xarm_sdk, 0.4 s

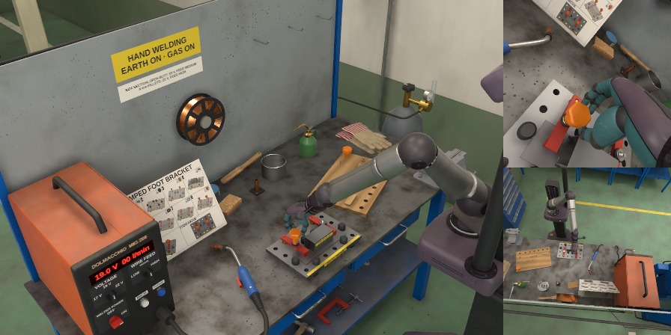R 510 330 106, 0 0 -100, 100 8 0, 27, tips 9 26 123, 23 70 125, 6 64 124, -10 43 56, -22 42 51. Base. Camera -437 1335 1332, 63 -54 -57, -67 -74 -5
arm.set_servo_cartesian([509.9, 329.8, 105.9, -179.8, -0.2, 94.5])
arm.set_gripper_position(238)
arm.move_thumb(9.1, 25.5, 123.3)
arm.move_index(23.2, 70.5, 125.0)
arm.move_middle(6.1, 64.2, 123.6)
arm.move_ring(-10.1, 42.8, 55.8)
arm.move_little(-21.8, 41.7, 50.9)
base.move(0.0, 0.0, 0.0)

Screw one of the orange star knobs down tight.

arm.set_servo_cartesian([509.2, 336.3, 106.2, -179.8, -0.1, 89.0])
arm.set_gripper_position(90)
arm.move_thumb(28.2, 54.7, 112.2)
arm.move_index(21.8, 54.0, 120.0)
arm.move_middle(6.1, 61.6, 122.3)
arm.move_ring(-10.2, 43.1, 55.4)
arm.move_little(-21.2, 41.2, 51.3)
base.move(0.2, 0.1, 0.0)
